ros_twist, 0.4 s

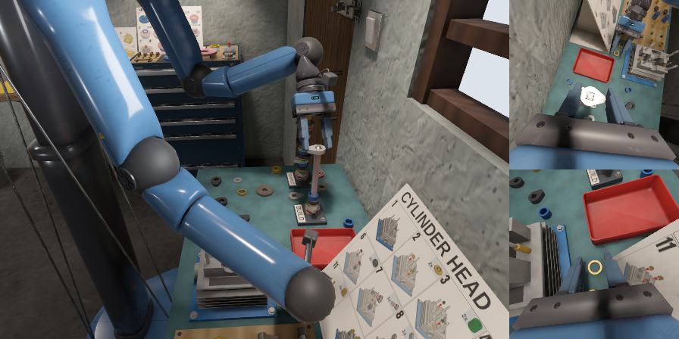R 445 -286 23, 3 67 -74, 100 -5 0, 38. L 511 -53 227, 8 -57 -82, -99 -13 0, 45. Base. Camera 365 -721 589, -1 84 -54, 100 -1 -2

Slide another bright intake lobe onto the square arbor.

right_twist: {linear: {x: 0.002, y: 0.000, z: -0.005}, angular: {x: 0.00, y: 0.00, z: 0.00}}
right_gripper: {position: 0.036}
left_twist: {linear: {x: 0.001, y: 0.001, z: -0.131}, angular: {x: 0.00, y: 0.00, z: 0.00}}
left_gripper: {position: 0.035}
cmd_vel: {linear: {x: 0.000, y: 0.000}, angular: {z: 0.000}}
